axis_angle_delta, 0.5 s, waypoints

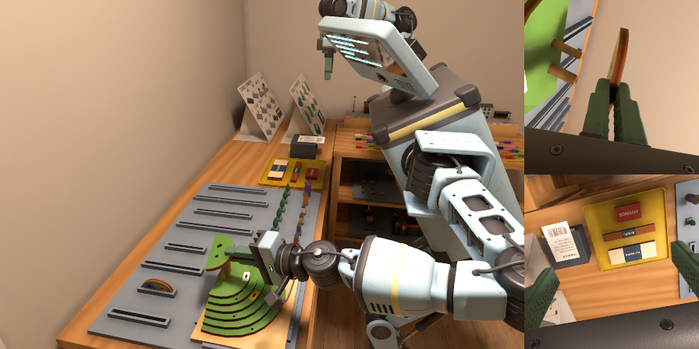R 352 -251 395, 0 0 -100, 0 100 0, 110. L 495 466 145, 94 -23 -23, 26 11 96, 7. Base. Camera 288 1016 635, 21 -86 -46, -97 -23 -2

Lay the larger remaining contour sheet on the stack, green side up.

right position: 0.0 0.0 0.0
left position: -1.2 0.7 -1.8; rotation: 0.37 -0.80 -0.48 14.7; gripper: 0.0
base: 0.0 0.0 0.0
